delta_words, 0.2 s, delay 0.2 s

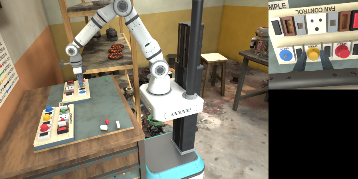R -372 486 1027, 1 100 1, -27 0 96, 36. Base. Camera 566, -3 47 88, 100 7 0

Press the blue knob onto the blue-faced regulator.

R left 1 up 16 away 2 cw 1 open 5 B500500500
